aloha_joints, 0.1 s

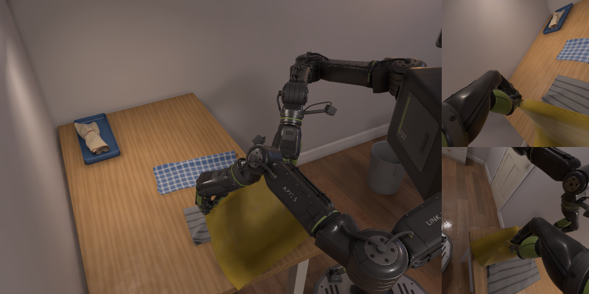R joints 77 42 -75 118 84 -58 0, 402 -25 983, 3 9 -100, 27 96 9, 0, tips 14 39 125, 19 52 126, 4 51 126, -13 47 121, -28 49 110. L joints 79 31 -75 90 45 -67 51, 625 87 987, 17 -4 -98, -97 19 -18, 0, tips 15 -40 123, 20 -48 125, 5 -43 124, -12 -47 122, -28 -49 109. Torso joints 411. Base. Camera 572 751 1672, 2 -80 -60, -100 0 -4
[1.375, 0.533, -1.309, 1.572, 0.788, -1.162, 0.891, 0.00, 0.015, -0.040, 0.123, 0.020, -0.048, 0.125, 0.005, -0.043, 0.124, -0.012, -0.047, 0.122, -0.028, -0.049, 0.109, 1.347, 0.737, -1.304, 2.066, 1.473, -1.012, -0.004, 0.00, 0.014, 0.039, 0.125, 0.019, 0.052, 0.126, 0.004, 0.051, 0.126, -0.013, 0.047, 0.121, -0.028, 0.049, 0.110, 0.411, 0.000, 0.000, 0.000]

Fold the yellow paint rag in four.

[1.378, 0.533, -1.308, 1.568, 0.800, -1.167, 0.882, 0.00, 0.016, -0.050, 0.118, 0.020, -0.039, 0.122, 0.005, -0.042, 0.123, -0.012, -0.047, 0.122, -0.028, -0.049, 0.109, 1.349, 0.733, -1.304, 2.067, 1.471, -1.013, 0.002, 0.00, 0.017, 0.060, 0.117, 0.020, 0.039, 0.121, 0.005, 0.046, 0.123, -0.013, 0.047, 0.121, -0.028, 0.050, 0.110, 0.411, 0.000, 0.000, 0.000]
